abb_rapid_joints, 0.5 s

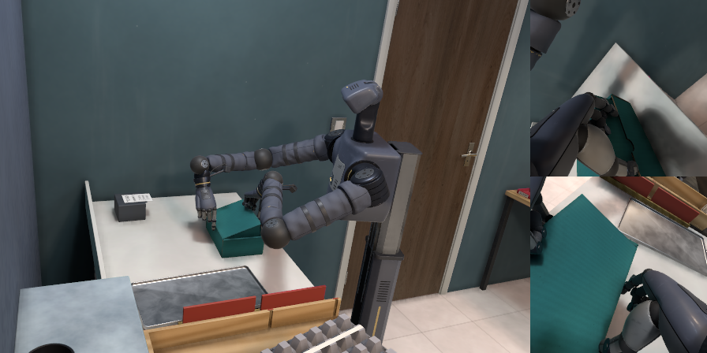R joints 66 20 -63 64 88 -92 -60, 557 -100 78, -12 -24 -96, -22 95 -21, 54, tips 14 -1 124, 13 92 125, 6 44 73, -10 41 65, -21 39 59. L joints 61 13 -81 113 43 -71 20, 392 -122 94, 17 5 -98, -28 96 0, 52, tips 14 -1 124, 15 -93 125, 6 -43 75, -10 -40 66, -22 -39 60. Torso joints 746. Base. Camera 567 1614 932, -11 -93 -36, -99 8 10
T_ROB_R: MoveAbsJ [65.6,20.3,-62.8,64.5,87.7,-92.0,-59.7], vmax, fine, tool0;
T_ROB_R: g_MoveTo 54.0;
T_ROB_R: Set_thumb [13.7,-1.2,124.0];
T_ROB_R: Set_index [13.1,91.8,124.9];
T_ROB_R: Set_middle [6.0,43.8,73.0];
T_ROB_R: Set_ring [-9.7,40.8,65.0];
T_ROB_R: Set_little [-21.2,39.3,58.8];
T_ROB_L: MoveAbsJ [61.1,12.8,-81.3,113.2,42.6,-70.6,19.8], vmax, fine, tool0;
T_ROB_L: g_MoveTo 51.8;
T_ROB_L: Set_thumb [14.0,-1.2,123.8];
T_ROB_L: Set_index [14.6,-93.1,125.4];
T_ROB_L: Set_middle [5.5,-42.9,74.6];
T_ROB_L: Set_ring [-9.9,-40.1,66.5];
T_ROB_L: Set_little [-21.6,-39.0,59.9];
Set_torso [746.4];
Set_base [0.0,0.0,0.0];

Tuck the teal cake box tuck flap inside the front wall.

T_ROB_R: MoveAbsJ [65.4,20.3,-62.9,64.2,87.8,-92.1,-60.2], vmax, fine, tool0;
T_ROB_R: g_MoveTo 56.4;
T_ROB_R: Set_thumb [14.7,-2.1,124.1];
T_ROB_R: Set_index [15.1,96.0,125.1];
T_ROB_R: Set_middle [6.0,43.9,73.1];
T_ROB_R: Set_ring [-9.7,39.8,66.0];
T_ROB_R: Set_little [-21.2,39.3,59.8];
T_ROB_L: MoveAbsJ [59.3,14.3,-76.8,107.9,57.6,-66.2,14.6], vmax, fine, tool0;
T_ROB_L: g_MoveTo 58.3;
T_ROB_L: Set_thumb [14.4,3.0,123.9];
T_ROB_L: Set_index [14.7,-96.1,125.4];
T_ROB_L: Set_middle [6.4,-43.9,74.7];
T_ROB_L: Set_ring [-9.9,-40.1,65.6];
T_ROB_L: Set_little [-21.3,-39.0,59.9];
